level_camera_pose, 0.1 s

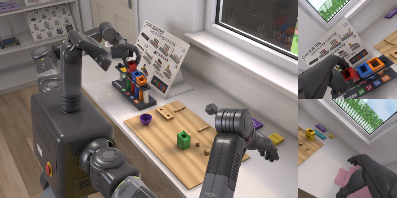R 268 711 740, 0 100 0, 85 0 53, 96, tips 15 -12 123, 21 106 124, 4 106 125, -13 107 122, -28 104 102. L -111 808 1543, 0 100 0, -85 0 -52, 30, tips 15 -24 124, 24 -69 125, 6 -69 125, -10 -43 56, -22 -42 51. Base. Camera 985, -2 55 84, 100 3 0
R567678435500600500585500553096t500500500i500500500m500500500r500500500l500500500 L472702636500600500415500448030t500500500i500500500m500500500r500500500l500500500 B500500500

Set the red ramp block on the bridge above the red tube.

L472704636500600500415500447015t503469489i498515496m499516494
